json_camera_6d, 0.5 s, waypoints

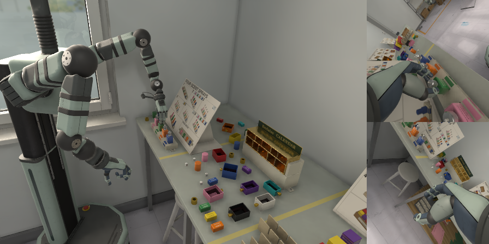R -244 213 902, -3 89 45, 82 -24 51, 48, tips 13 9 105, 20 69 105, 6 70 105, -8 33 55. L -128 -8 1371, -3 89 45, -40 -43 81, 26, tips 12 -20 104, 20 -59 106, 6 -58 105, -8 -34 53. Base. Camera 708, 2 -89 -46
{"right": {"position": [-0.244, 0.213, 0.902], "rotation": [-0.566, -0.386, 0.728, 0.824, -0.238, 0.514], "gripper": 0.048, "thumb": [0.013, 0.009, 0.105], "index": [0.020, 0.069, 0.105], "middle": [0.006, 0.070, 0.105], "ring": [-0.008, 0.033, 0.055]}, "left": {"position": [-0.128, -0.008, 1.371], "rotation": [-0.914, 0.159, -0.372, -0.404, -0.426, 0.810], "gripper": 0.026, "thumb": [0.012, -0.020, 0.104], "index": [0.020, -0.059, 0.106], "middle": [0.006, -0.058, 0.105], "ring": [-0.008, -0.034, 0.053]}, "base": [0.000, 0.000, 0.000]}

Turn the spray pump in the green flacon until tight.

{"right": {"position": [-0.243, 0.214, 0.902], "rotation": [-0.566, -0.387, 0.728, 0.824, -0.239, 0.514], "gripper": 0.048, "thumb": [0.013, 0.009, 0.105], "index": [0.020, 0.068, 0.105], "middle": [0.006, 0.070, 0.105], "ring": [-0.008, 0.034, 0.055]}, "left": {"position": [-0.129, -0.007, 1.371], "rotation": [-0.205, 0.440, -0.874, -0.978, -0.113, 0.173], "gripper": 0.026, "thumb": [0.012, -0.020, 0.104], "index": [0.020, -0.059, 0.106], "middle": [0.006, -0.059, 0.106], "ring": [-0.008, -0.034, 0.054]}, "base": [0.000, 0.000, 0.000]}
